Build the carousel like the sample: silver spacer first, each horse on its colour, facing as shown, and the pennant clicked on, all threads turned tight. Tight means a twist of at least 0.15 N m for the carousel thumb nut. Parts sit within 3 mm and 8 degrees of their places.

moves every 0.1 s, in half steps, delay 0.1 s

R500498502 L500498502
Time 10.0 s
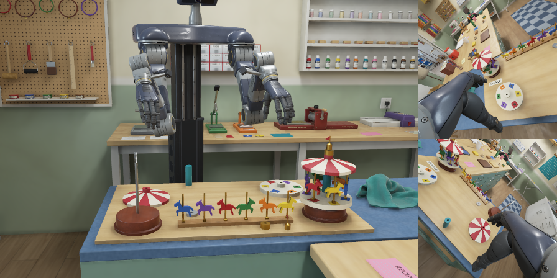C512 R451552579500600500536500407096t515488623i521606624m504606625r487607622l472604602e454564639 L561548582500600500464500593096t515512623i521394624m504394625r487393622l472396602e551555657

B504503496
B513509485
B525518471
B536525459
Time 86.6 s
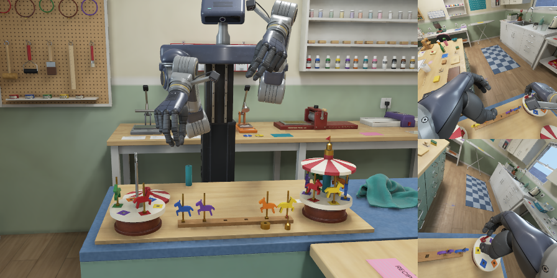C512 R481552494507599487464491407022t515528624i524565625m506565625r490540566l478539559e489553584 L530505504450587495491500600047t515484625i524422625m507422625r490459566l479461560e557522581

R510590495502468504500
R508600495504466504500
R510602495504464502500
R510596497502468502500
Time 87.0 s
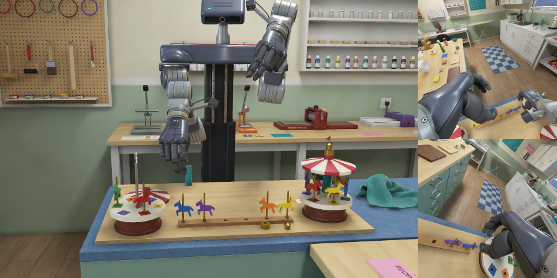C512 R483572493508599492489493401022t515528624i524565625m506565625r490540566l478539559e486561589 L530505504450587495491500600047t515484625i524422625m507422625r490459566l479461560e557522581

R508584497502472502500e491518513
R504564500502482502500
R502542502
R500520502
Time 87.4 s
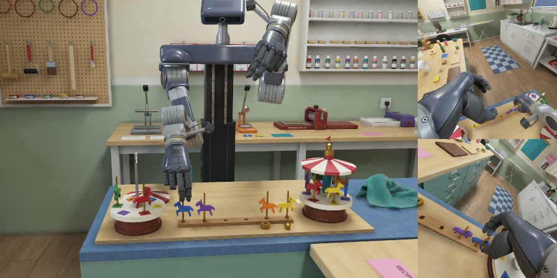C512 R484589492507600496507495400022t515528624i524565625m506565625r490540566l478539559e483566592 L530505504450587495491500600047t515484625i524422625m507422625r490459566l479461560e557522581

R500504502498500500500
hold
hold
R500512502
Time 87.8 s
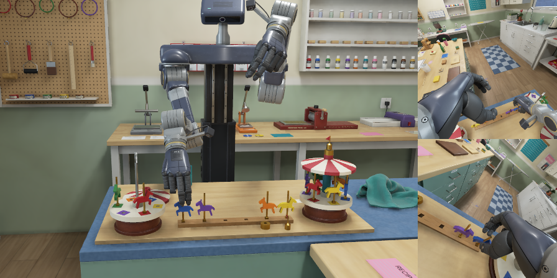C512 R484591492507600495507494400022t515528624i524565625m506565625r490540566l478539559e483567593 L530505504450587495491500600047t515484625i524422625m507422625r490459566l479461560e557522581

R500526502500498500500
R500528502
R500520502500498500500
R500510502
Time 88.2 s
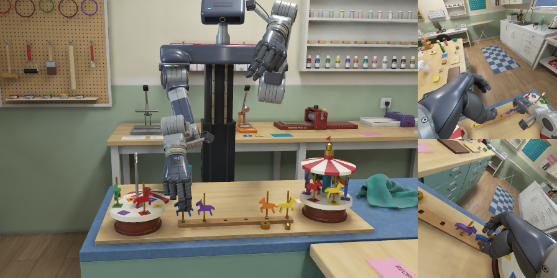C512 R484596492507600495508495400022t515528624i524565625m506565625r490540566l478539559e483568594 L530505504450587495491500600047t515484625i524422625m507422625r490459566l479461560e557522581

hold
hold
Rt500505500i500496500m500496500
Ri500495500m500495500
Rt500505500i500495500m500495500
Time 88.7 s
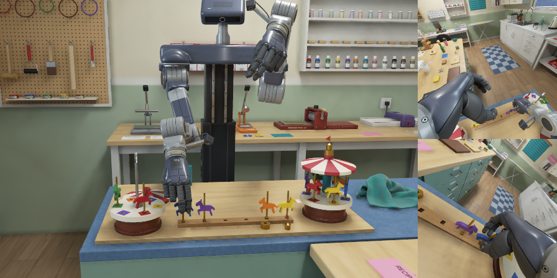C512 R484597492507600495509495400017t515530625i524563625m506563625r490540566l478539559e482568594 L530505504450587495491500600047t515484625i524422625m507422625r490459566l479461560e557522581

Rt500505500i500495500m500495500
Rt500505500i500495500m500495500
Rt500505500i500495500m500495500
Ri500494500m500495500
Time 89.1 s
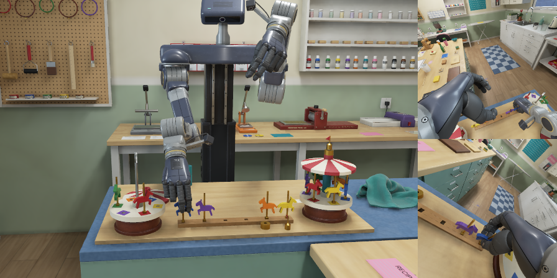C512 R484597492507600495509495401006t515536625i524557626m506557626r490540566l478539559e482568594 L530505504450587495491500600047t515484625i524422625m507422625r490459566l479461560e557522581

Rt501505498i499498499m500498499
Rt501513495i499495497m500496497r500500498l500501498
Rt502520492i498493496m499493495r500500497l501500497
Rt502520492i498491496m499491495r500500497l501501497
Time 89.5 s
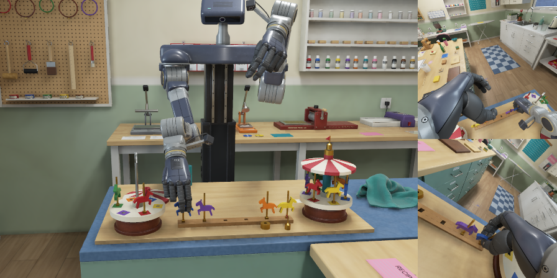C512 R484597492507600495509495400003t515537624i524556625m506556625r490540565l478539558e482568594 L530505504450587495491500600047t515484625i524422625m507422625r490459566l479461560e557522581

R500490504r500500497l501501498
R500480504r500500497l501501498
R500474502r500500497l500500498
R500472504r500500497l500500498
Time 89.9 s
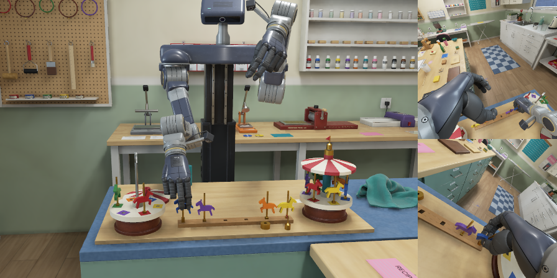C512 R484594492507600495509495401002t515538624i524556625m506556625r490540561l479540555e482568594 L530505504450587495491500600047t515484625i524422625m507422625r490459566l479461560e557522581

R495468509500506500500
R492462517500512500500r500501497l500501498
R484450528500518500500
R477442536500526500500
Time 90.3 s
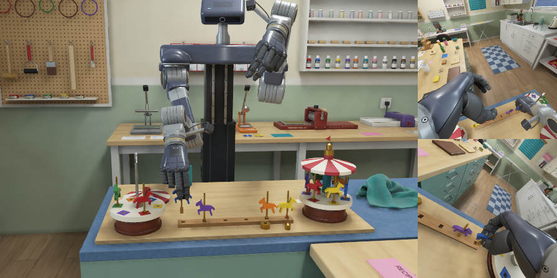C512 R483587494507600495502495400002t515538624i524556625m506556625r490541558l479541552e483567594 L530505504450587495491500600047t515484625i524422625m507422625r490459566l479461560e557522581

R472444541500532500500r500501499l500501499
R468454541502534500500
R461470534502536500500
R456486526500536500500r499501499
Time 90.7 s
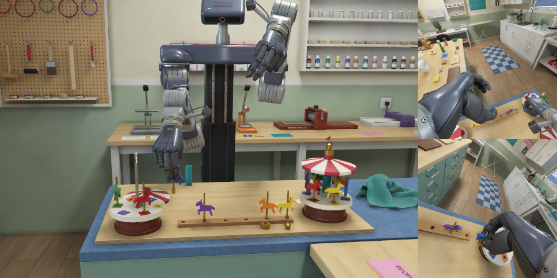C512 R477577501506600493481495402002t515538624i524556625m506556625r490542557l478542551e485569596 L530505504450587495491500600047t515484625i524422625m507422625r490459566l479461560e557522581

R449500513500534502500
R444506501502532502500
R451508496502526500500
R463510495500518500500
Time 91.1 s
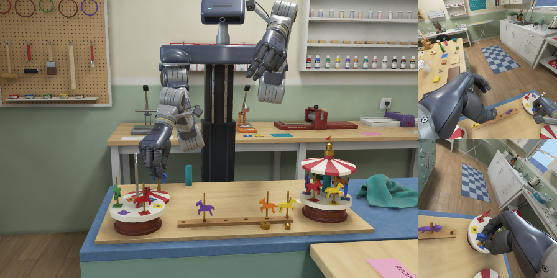C512 R465576504504600493454495411002t515538624i524556625m506556625r490542556l478542551e484569596 L530505504450587495491500600047t515484625i524422625m507422625r490459566l479461560e557522581

R478518498500510502500
R490522501500506502500
R496514502
hold
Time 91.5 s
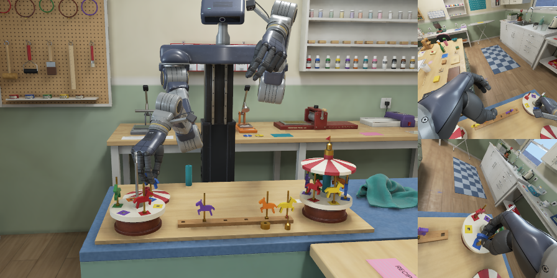C512 R460580503503600493448495415002t515538624i524556625m506556625r490542556l478542551e483570596 L530505504450587495491500600047t515484625i524422625m507422625r490459566l479461560e557522581

hold
hold
R502500502498500500500
R502506502
R500508502498498500500
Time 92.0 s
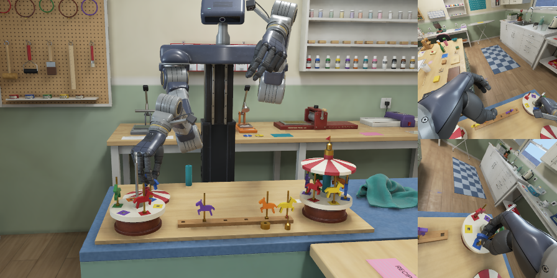C512 R460581503503600492448494415002t515538624i524556625m506556625r490542556l478542551e483570597 L530505504450587495491500600047t515484625i524422625m507422625r490459566l479461560e557522581

R500506502
R500504502
R502504504
R502506504
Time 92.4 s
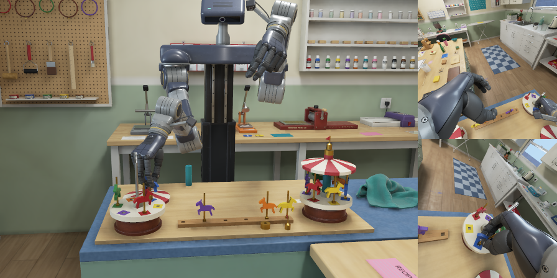C512 R460583503503600491448494415002t515538624i524556625m506556625r490542556l478542551e483571598 L530505504450587495491500600047t515484625i524422625m507422625r490459566l479461560e557522581

R500506502
R500506502
R500506502
R500506502
